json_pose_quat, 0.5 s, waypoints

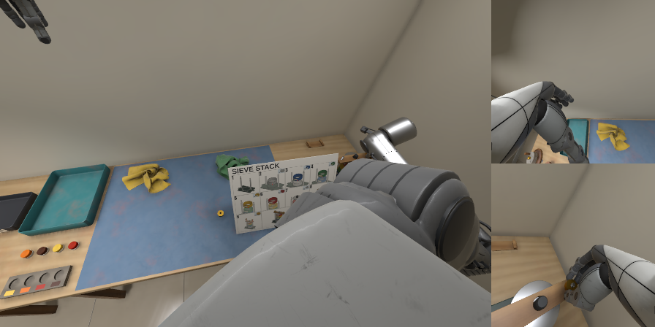R 122 -817 183, 0 0 -100, 9 -100 0, 19, tips 16 33 134, 26 67 135, 6 69 136, -11 62 132. L 692 -61 670, 0 0 -100, -100 0 0, 104, tips 9 10 133, 25 -112 135, 6 -113 135, -11 -113 131. Base. Head -43 52. Camera 110 -55 783, 45 -43 -79, -69 -73 0
{"right": {"position": [0.122, -0.817, 0.183], "rotation": [0.001, -0.999, -0.044, -0.001], "gripper": 0.019, "thumb": [0.016, 0.033, 0.134], "index": [0.026, 0.067, 0.135], "middle": [0.006, 0.069, 0.136], "ring": [-0.011, 0.062, 0.132]}, "left": {"position": [0.692, -0.061, 0.670], "rotation": [0.000, 0.707, -0.707, -0.002], "gripper": 0.104, "thumb": [0.009, 0.010, 0.133], "index": [0.025, -0.112, 0.135], "middle": [0.006, -0.113, 0.135], "ring": [-0.011, -0.113, 0.131]}, "base": [0.000, 0.000, 0.000], "head": [-0.758, 0.900]}

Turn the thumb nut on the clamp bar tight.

{"right": {"position": [0.120, -0.818, 0.183], "rotation": [-0.001, -0.985, 0.172, 0.002], "gripper": 0.002, "thumb": [0.019, 0.063, 0.122], "index": [0.023, 0.050, 0.128], "middle": [0.006, 0.057, 0.131]}, "left": {"rotation": [0.000, 0.707, -0.707, -0.001]}}
